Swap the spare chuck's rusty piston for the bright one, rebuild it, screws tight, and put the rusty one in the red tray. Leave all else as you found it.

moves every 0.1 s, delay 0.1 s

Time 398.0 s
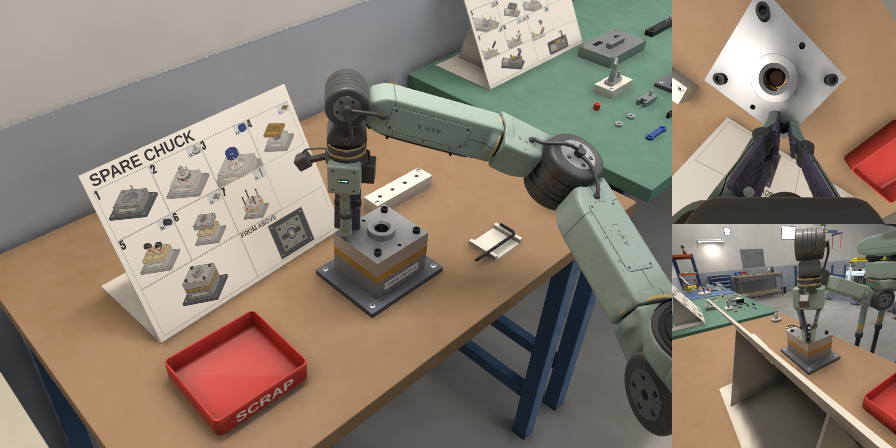C539 R504692485500600500497500400010e589660477

R499500500499440501500
R499500500499440501500
R499500499500439500500e499502500
R499500499500440500500e501494498
R499500499500440500500
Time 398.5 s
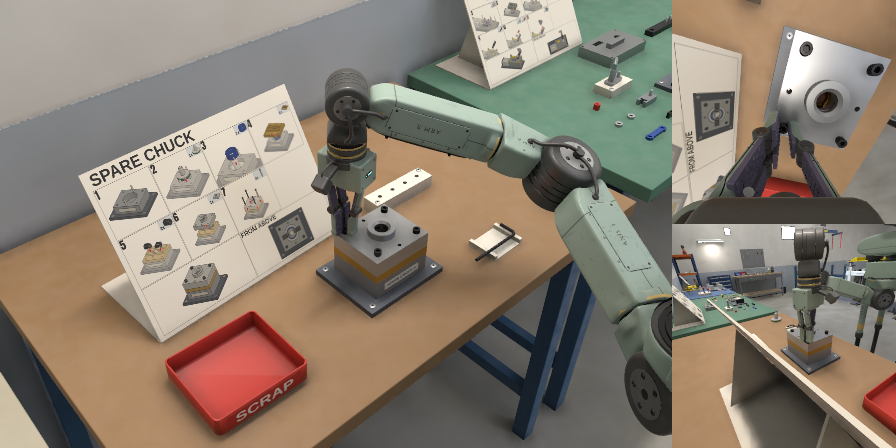C539 R504692485500600500589500454010e589661477

R499500499499440500500
R499500499499441500500e499499499
R500500499500442500500e501494498
R500500499500454500511
R500500499500477500500
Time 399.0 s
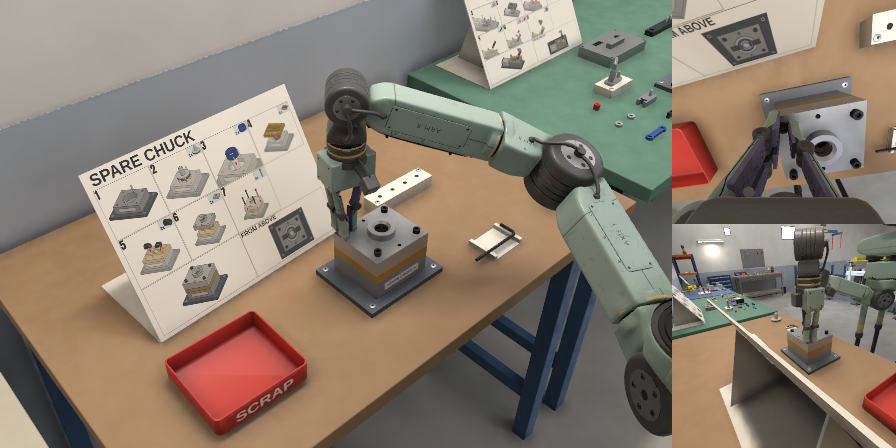C539 R504692485500600500582500558010e589660477

hold
hold
R500500500500514500500
R500500499499538500500
R500500499500554500500
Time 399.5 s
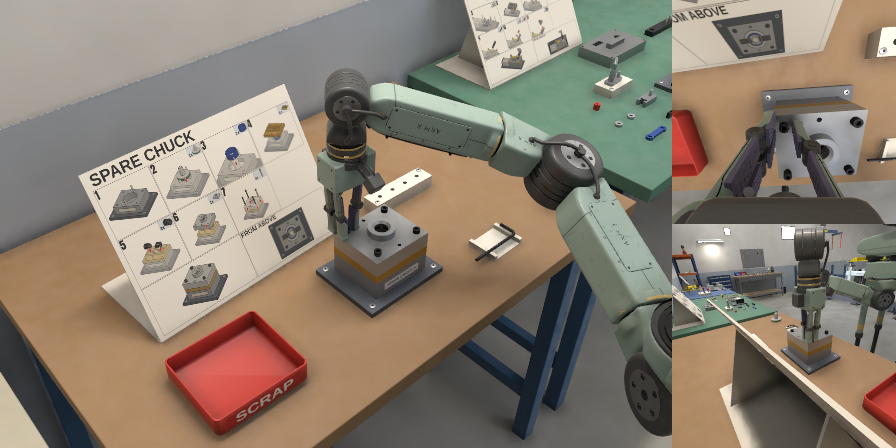C539 R504692485500600500584500555021e589660477

R500500500500559500500
R500500500500559500500
R500499500500559500500
R500500500500560500500
R500500500500559500500
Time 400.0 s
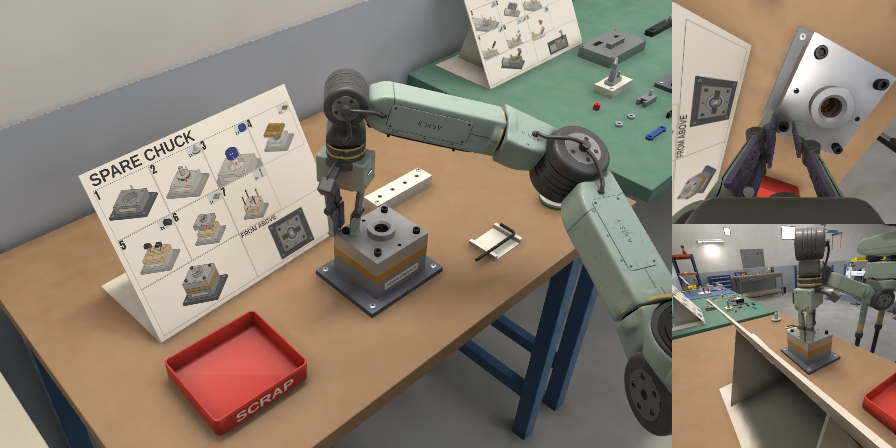C539 R504692485500600500586500450021e590656475

R500500500500560500500
R500500500500559500500
R500499500500559500500
R500500500500559501500e501497500
R500500500500559500500
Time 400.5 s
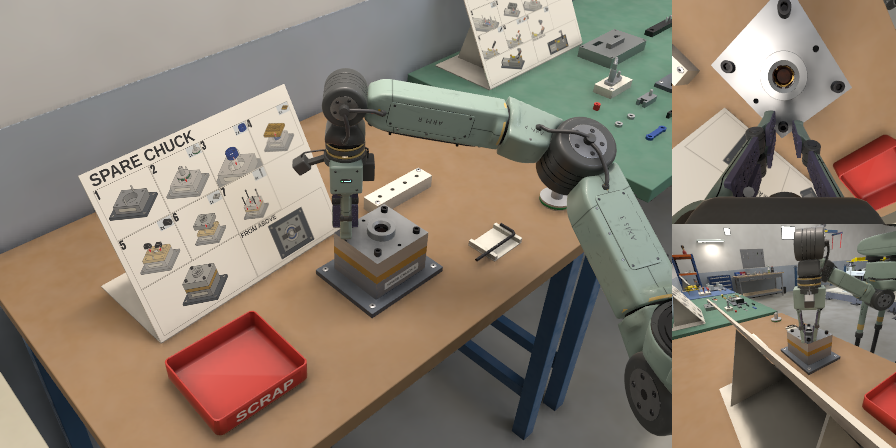C539 R504692485500600500493500400021e591650473

R500501500500561500500e499502501
R499500500500560500500
R499500500500560500500e500502501
R500499500500560500500e500501501
R500500500500559500500
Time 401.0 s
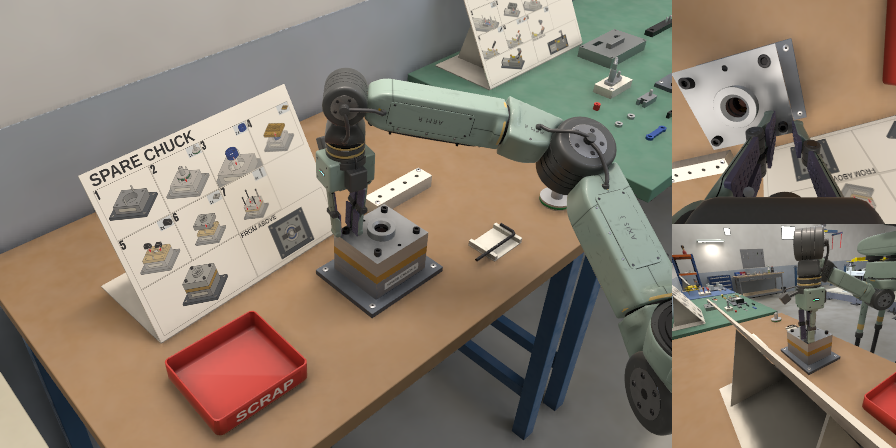C539 R503692485500600500407500463021e591650473

R500500501500560500500e500501500
R500500500500560500500
R500501500500559500500e499503502
R500499500500559500500
R500500500500547500500e500499499
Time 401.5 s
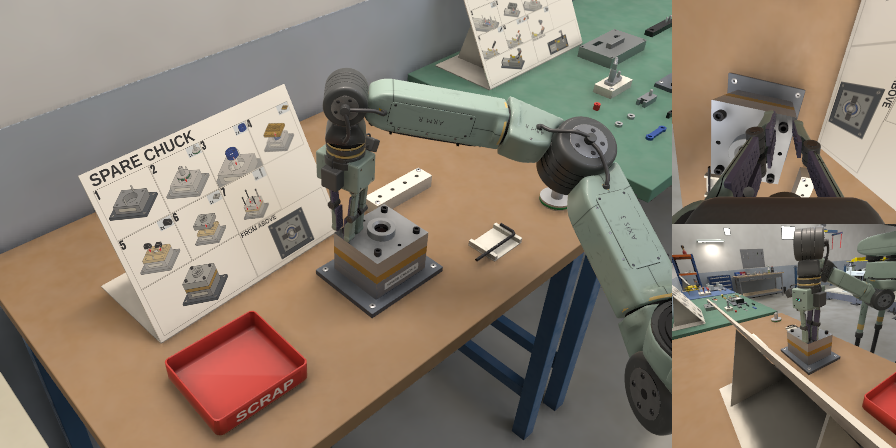C539 R503692485500600500427500568021e591650473

R501500501500522500500
R500500500
hold
hold
R500500500500500499479
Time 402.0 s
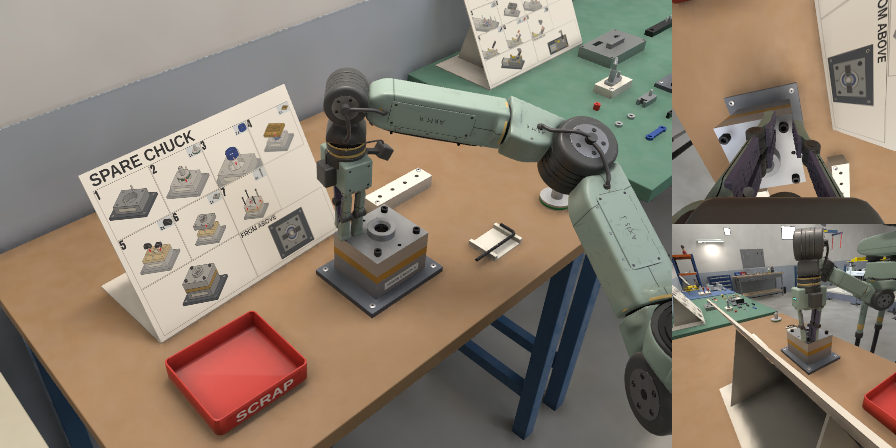C539 R504692485500600500451500587021e591650473

hold
R500500500500500500500
hold
hold
hold
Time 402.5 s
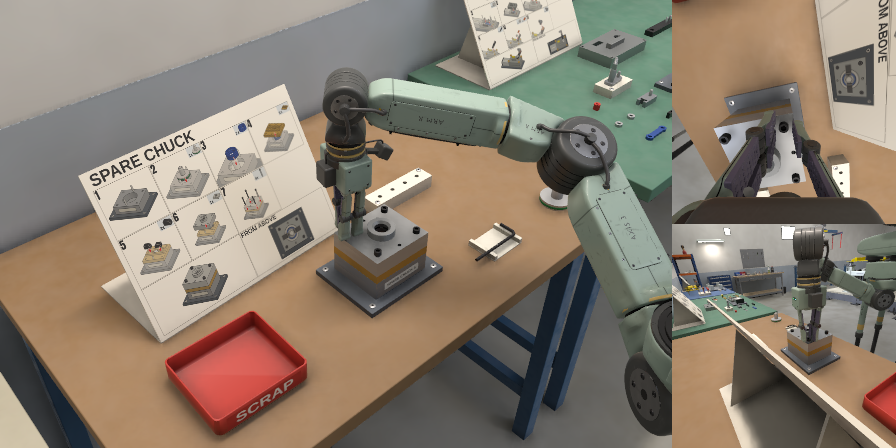C539 R504692485500600500451500587020e591650473

hold
hold
hold
hold
hold
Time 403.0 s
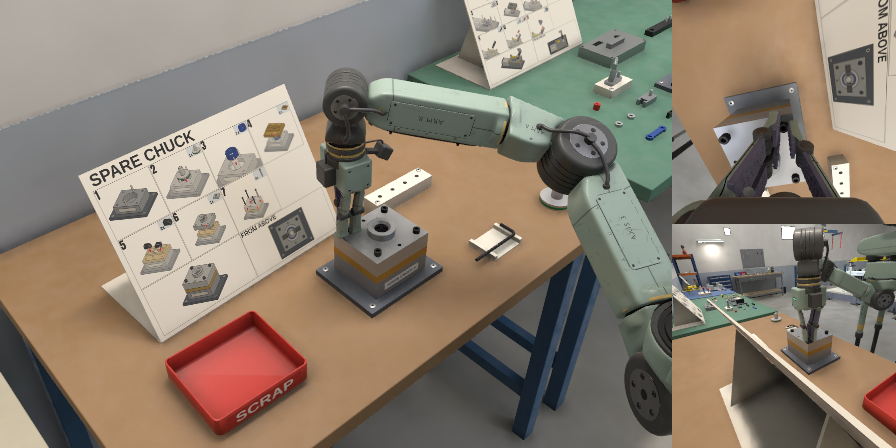C539 R504692485500600500451500587009e591650473

hold
R500500499500486500500
R500500499500463500500
R499500499500447500500
R500500499500441500500
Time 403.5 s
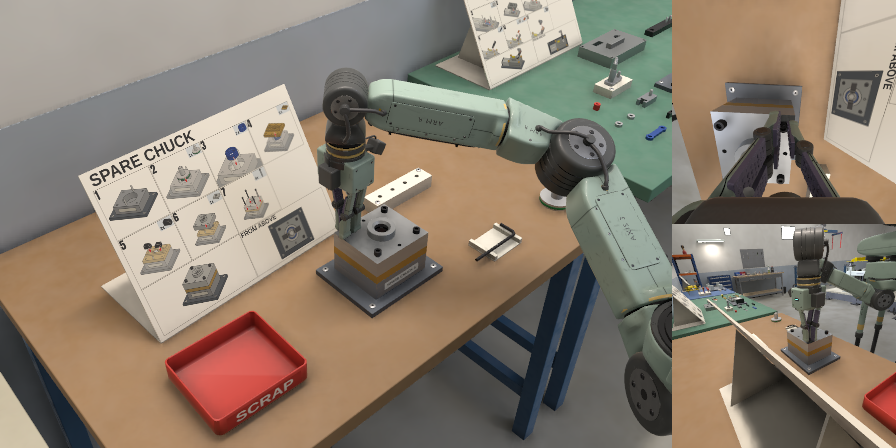C539 R504692485500600500423500564008e591651473

R500500499500441500500
R500500499500440500500
R500500499500440500500
R500500499499440500500
R500500499499441500500
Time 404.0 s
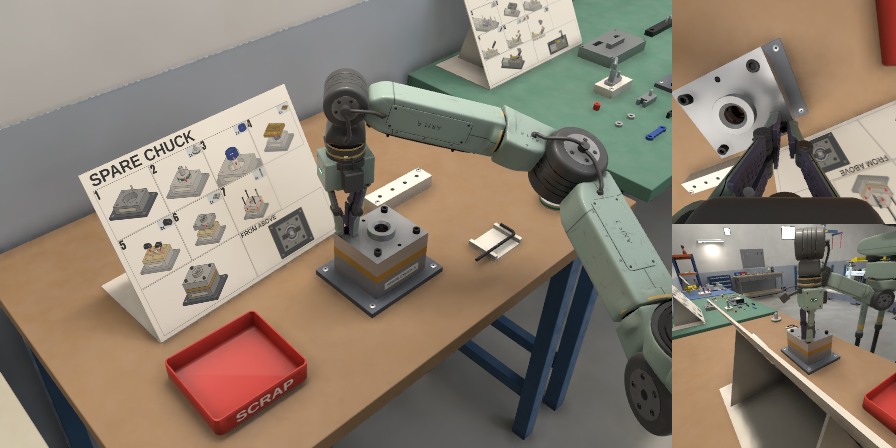C539 R504692485500600500409500459008e590656476

R500500499500440500500
R500500499500440500500
R500500499500441500500
R500500500500440500500e500499500
R500500500499440500500
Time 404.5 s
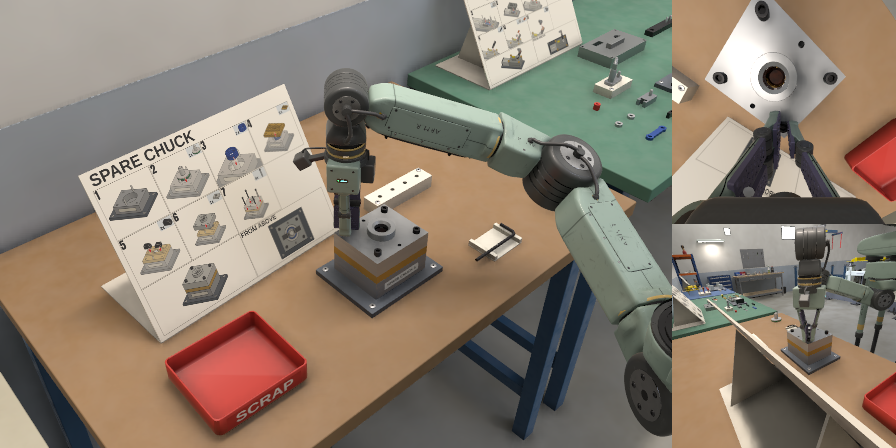C539 R504692485500600500497500400008e589661477

R500500500500440500500
R500500500500441500500e499502501
R499500500499441500500e501496499
R499500500500441500500
R499500500500440500500
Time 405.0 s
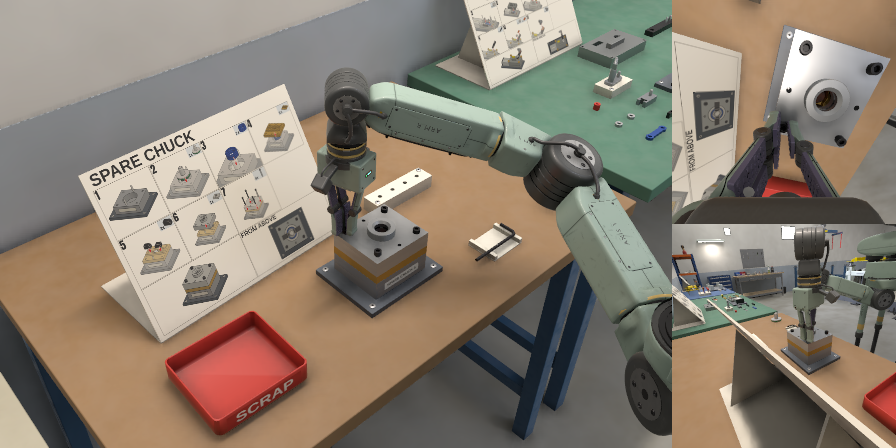C539 R504692485500600500588500453008e589660477

R499500500500439500500e499502500
R499500500500440500500e501495498
R499500500500441500500
R499500499500454500512
R499500499500478500500
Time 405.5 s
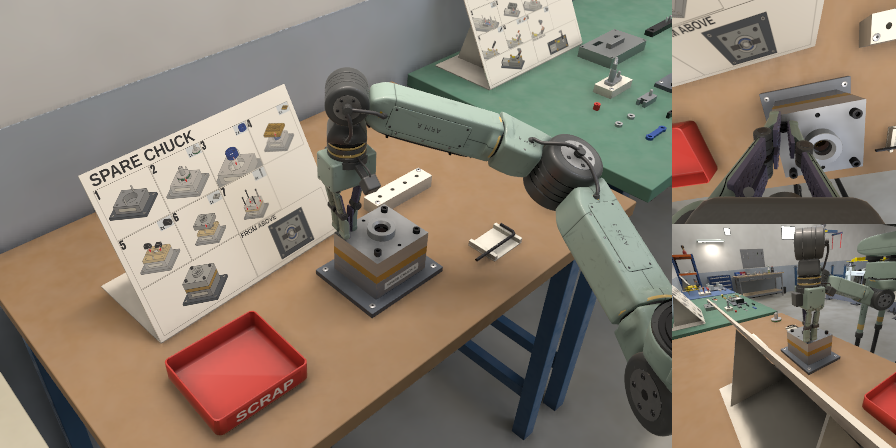C539 R504692485500600500582500558008e589661477

R499500499500494500500
hold
hold
hold
R500500500500514500500
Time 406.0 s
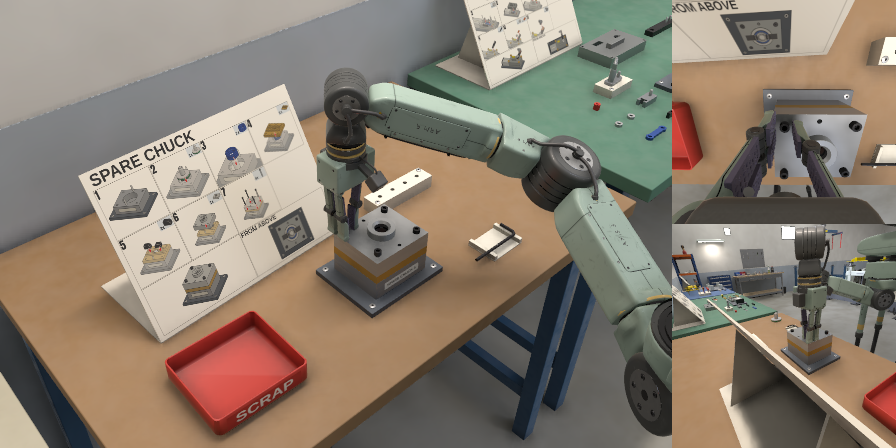C539 R504692485500600500575500567020e588661477

R500500500500537500500
R500500500500554500500
R501500500500559500500
R500500500500561500500
R500500499500559500500
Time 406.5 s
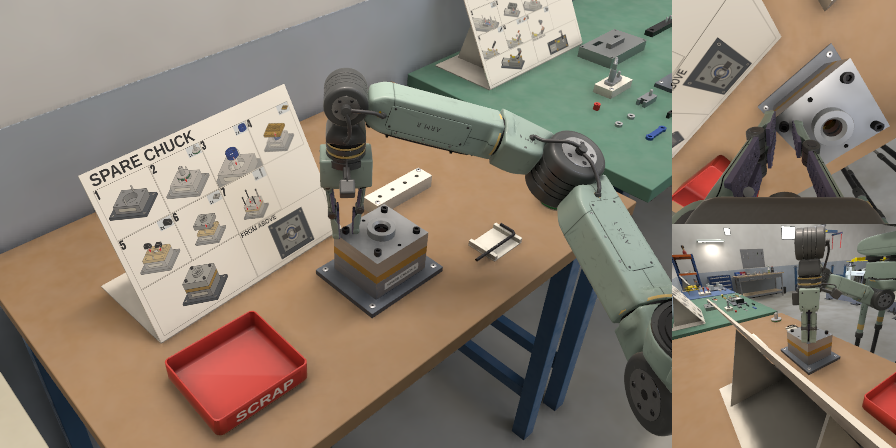C539 R504692485500600500600500492020e589659476

R500500500500559500500
R500500500500559500500
R500500500500559500500
R500500500500560501500
R500500500500561501500
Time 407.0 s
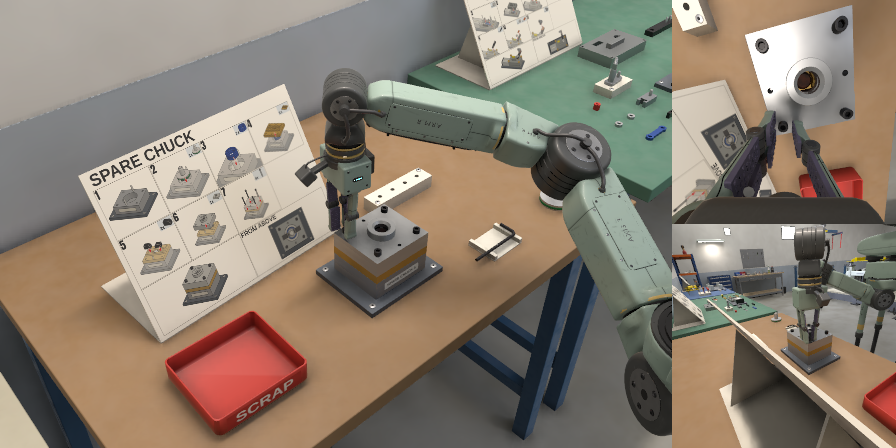C539 R504692484501600500536500407020e590654475

R500499500500559500500e501493497
R499500500500559500500e499496498
R499500500500559500500
R500500500500561500500e499501501
R500500500500560500500
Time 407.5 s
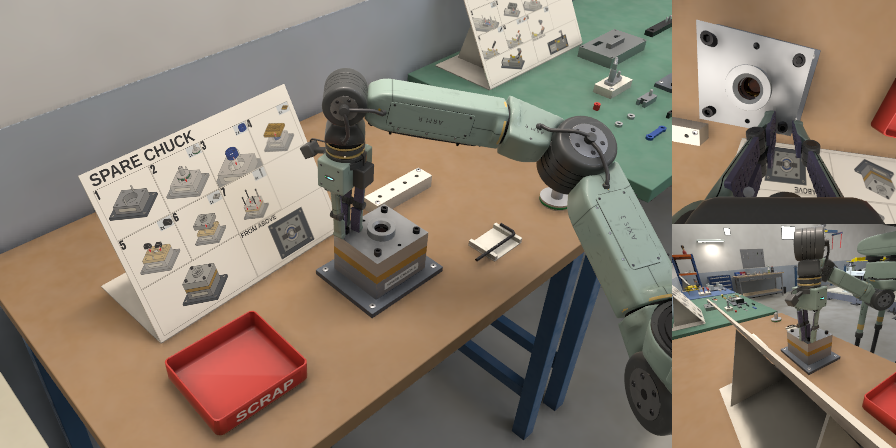C539 R503692485500600500432500427020e591650473

R500501501500559500500e499500500
R500499501500559500500e499501500
R500500500500559500500e499500500
R500500500500560500500e499502501
R500500500500559500500
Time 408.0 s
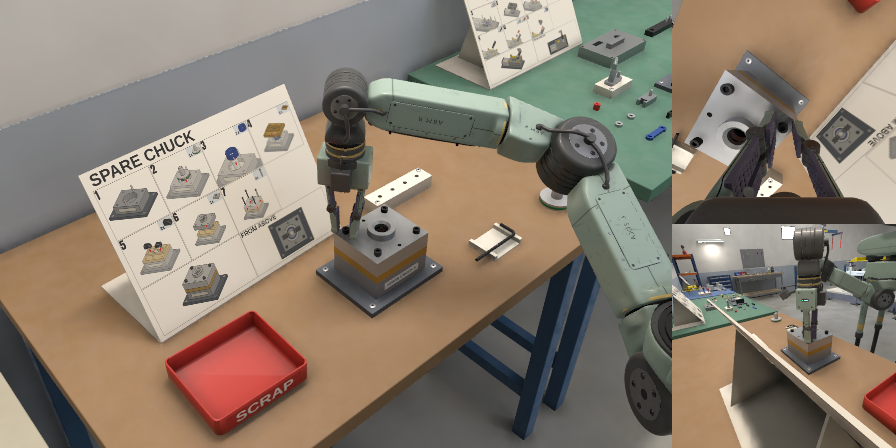C539 R503692485500600500404500529020e591650473

R500500500500560500500
R501499500500547500500
R501500500500522500500
hold
hold
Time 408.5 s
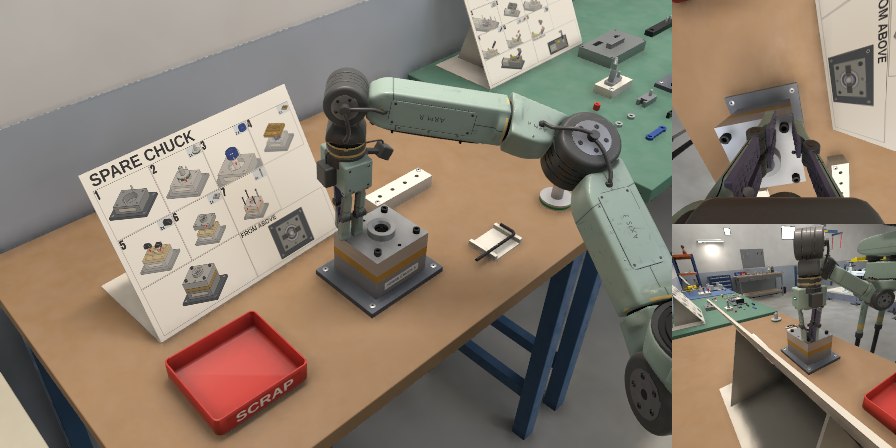C539 R504692485500600500451500587021e592647472

hold
R500500500500500500479
hold
hold
hold
hold
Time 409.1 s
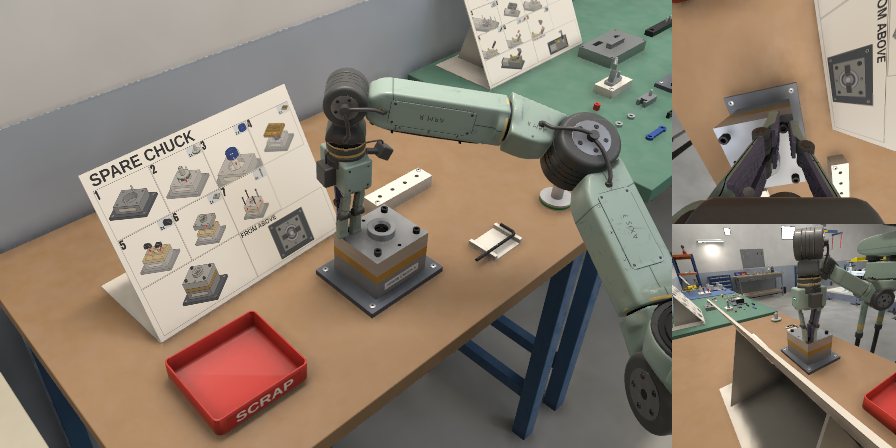C539 R504692485500600500451500587011e592647472

hold
hold
hold
R500500499500487500500
R500500499500463500500
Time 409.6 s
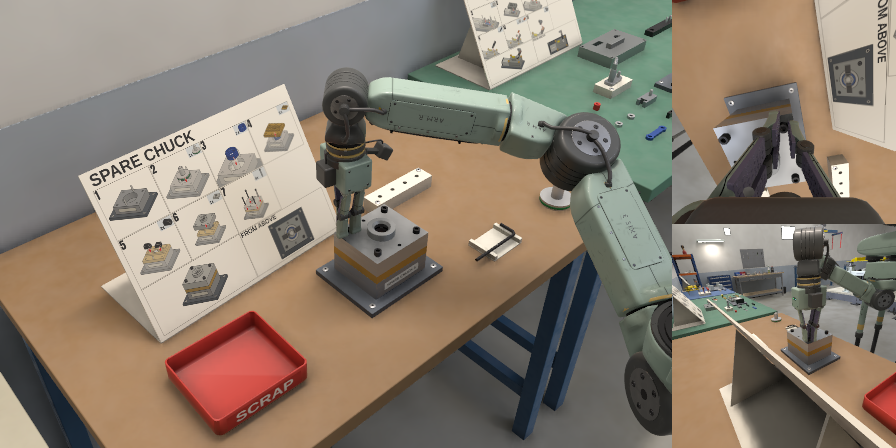C539 R504692485500600500449500586010e591647472

R500500499500447500500
R500500499500441500500
R500500499500440500500
R500500499499441500500
R500500500499440500500
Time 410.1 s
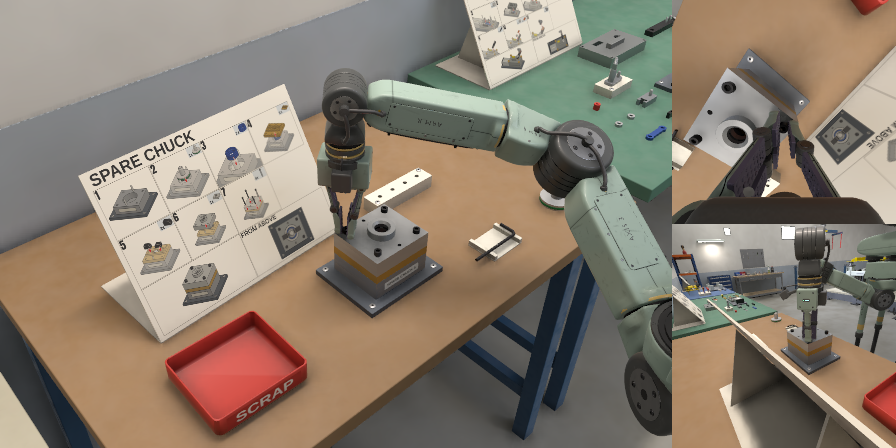C539 R503692485500600501400500504010e590652474

R500500500499441500500
R500500500499442500500
R500500500499441500500
R500500500499442500500
R500500500499442500500
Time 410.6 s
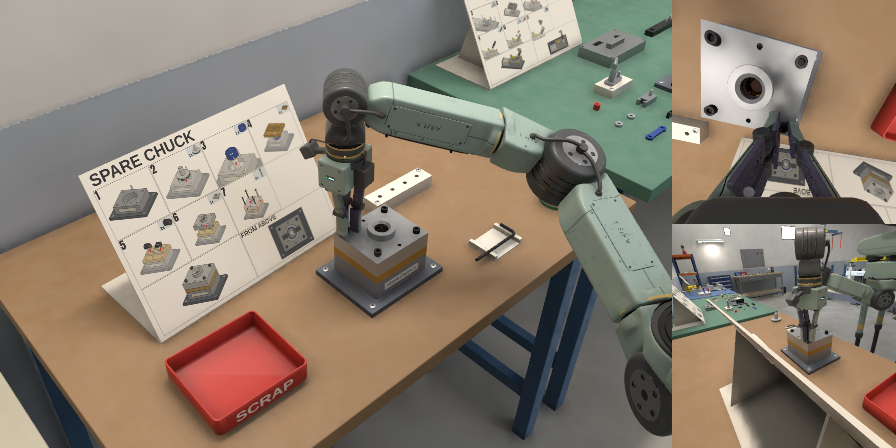C539 R504692485501600500452501412010e589657476

R499500500499442500500
R499500500499441500500
R499500500499441500500e501500500
R499500500499441500500
R499500500500442500500
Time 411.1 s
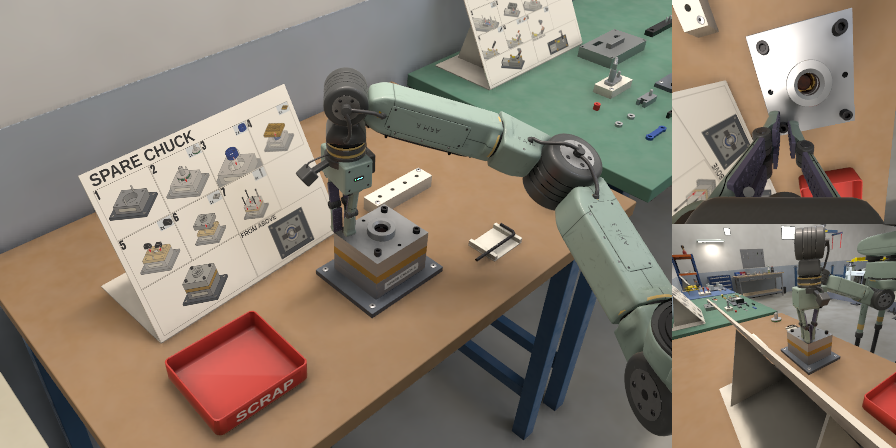C539 R504692485501600500557500418010e589660477

R499500500500442500500e501500500
R499500500499442500500e501495498
R499500500499442500500
R499500500500441500500
R499500499500441500500e499499500
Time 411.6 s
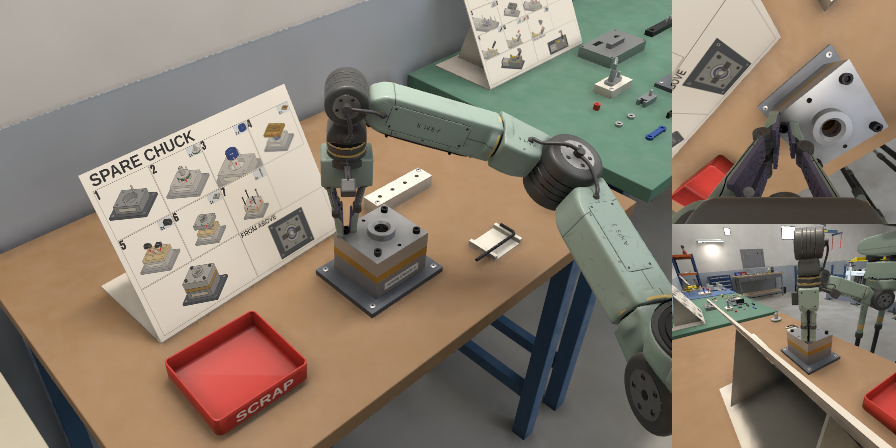C539 R504692485500600500599500514010e589660477

R499499499500442500500e500496499
R499498500500441500500
R499498500499454500500
R500499500499478500500
R500500500
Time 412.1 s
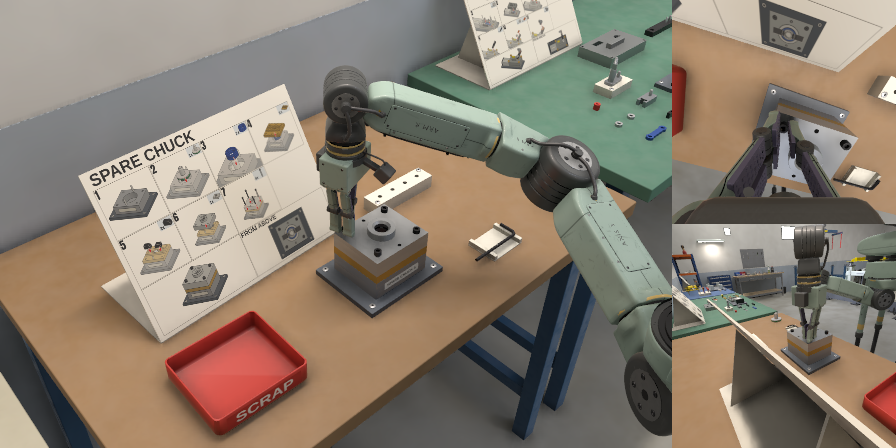C539 R504691485500600500546500589010e588661477

hold
hold
R500500500500500500514
hold
hold
hold
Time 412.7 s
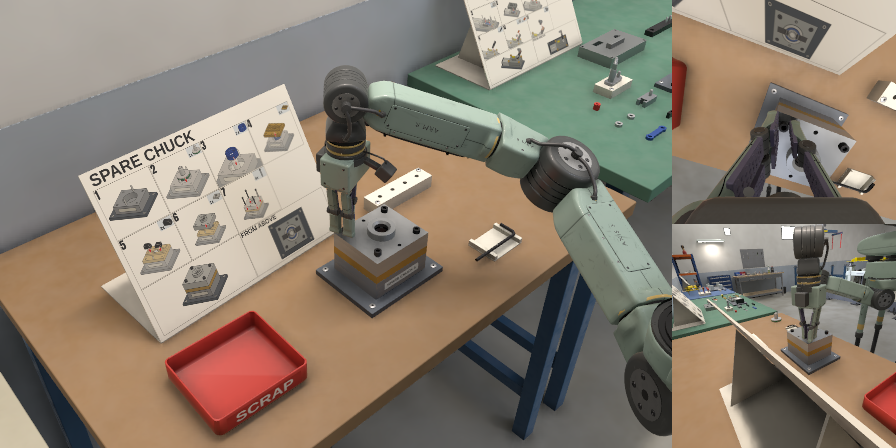C539 R504691485500600500544500590017e588661477

hold
hold
R500499500500513500500
R501496500501535500500
R501494501501551500500
